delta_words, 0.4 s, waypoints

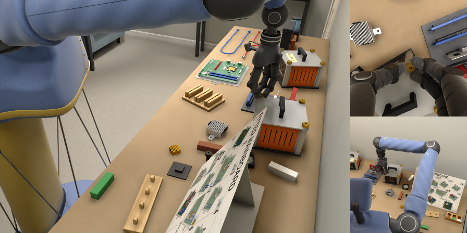R 298 523 903, 0 100 0, 76 0 65, 6, tips 0 -15 175, 15 13 177, -15 13 177. Base. Camera 662, 0 57 82, 100 -1 0

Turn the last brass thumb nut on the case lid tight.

R left 2 down 1 away 2 cw 36 close 6t500504499i500497500m500498499 B500500500
